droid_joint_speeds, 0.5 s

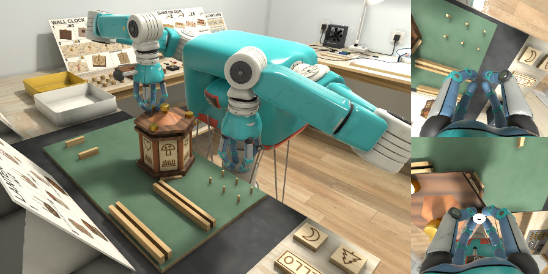R joints 106 37 -66 103 108 -97 -131, 379 -38 173, -1 0 -100, -74 -67 1, 18, tips 0 -16 124, 15 0 124, 0 16 124, -16 0 124. L joints 68 72 -34 121 -77 111 -138, 381 298 147, -1 0 -100, -91 40 1, 17, tips 0 15 123, 15 0 123, 0 -15 123, -15 0 123. Torso joints 319. Base. Camera 836 662 524, -61 -63 -48, -73 68 2

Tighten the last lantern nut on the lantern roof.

[0.16, 0.06, -0.22, 0.00, 0.12, 0.18, 2.10, 0.98, 0.000, 0.003, -0.004, -0.009, 0.000, -0.005, 0.000, -0.012, -0.004, 0.012, 0.000, -0.004, 0.00, 0.00, 0.00, 0.00, 0.00, 0.00, 0.00, 0.86, 0.000, 0.000, 0.000, 0.000, 0.000, 0.000, 0.000, 0.000, 0.000, 0.000, 0.000, 0.000, 0.001, 0.000, 0.000, 0.000]
